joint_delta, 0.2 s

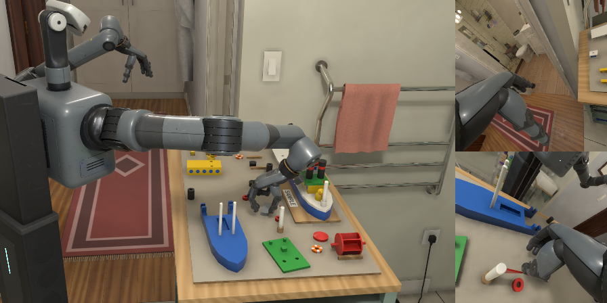R joints 56 97 -73 91 137 -86 -117, 415 -460 920, 0 1 -100, -42 91 1, 28, tips 17 25 123, 26 69 124, 6 69 125, -13 40 67. L joints 39 68 -12 126 64 -96 48, 547 261 1147, 0 0 -100, -100 0 0, 96, tips 17 13 122, 29 -106 123, 6 -107 125, -18 -107 121. Torso joints 652. Base. Camera -669 -1177 1711, 71 57 -42, 64 -77 4

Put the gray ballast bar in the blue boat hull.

R500499500499500500499499t500500500i500500500m500500499r500500500 L501500499500500500500500
